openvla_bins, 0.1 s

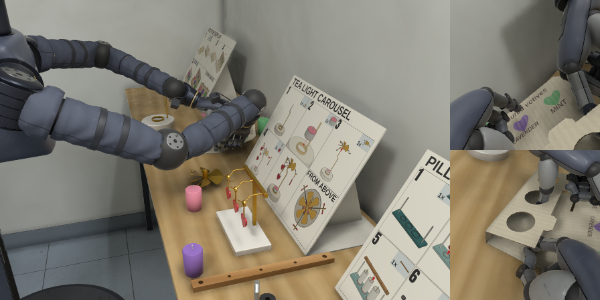R -12 16 1311, -35 91 23, -5 -26 96, 0, tips 33 78 95, 29 110 121, 5 40 64, -10 38 59, -22 37 55. L 13 -67 1424, 46 83 31, -88 36 32, 77, tips 15 17 120, 15 -106 124, 6 -44 74, -10 -40 66, -22 -39 60. Base. Camera 1355, -2 -91 -42

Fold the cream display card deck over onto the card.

128 128 128 128 128 128 0 128 128 128 128 128 128 128 128 128 128 128 128 128 128 128 129 129 129 128 128 128 200 128 128 128 128 128 128 128 128 128 128 128 128 128 128 128 128 128 128
